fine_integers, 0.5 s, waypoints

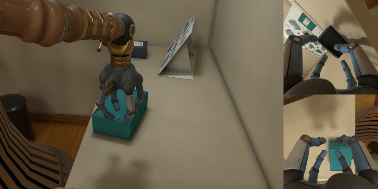R 443 -441 178, 0 0 -100, -14 99 0, 50, tips 0 -35 179, 35 0 179, 0 35 179, -34 0 179. L 717 406 76, 87 -35 -34, -32 13 -94, 39, tips 0 29 179, 70 0 179, 0 -29 179, -70 0 179. Base. Camera 251 -1121 689, 30 79 -53, 94 -34 3
44310,-44126,17796,-2133,31316,-24,4980,0,-3471,17885,3477,-12,17922,46,3469,17914,-3444,19,17854,71669,40630,7588,-12035,17837,-12493,3890,0,2917,17909,6990,-2,17876,30,-2933,17903,-6997,19,17905,0,0,0

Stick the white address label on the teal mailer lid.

44336,-44076,17733,-2141,31405,43,4919,0,-3394,17836,3512,-12,17921,47,3529,17915,-3500,19,17871,71691,40620,7581,-12046,17985,-12439,1917,0,1911,17911,7067,0,17880,30,-1917,17575,-6977,18,17909,-1,18,-3
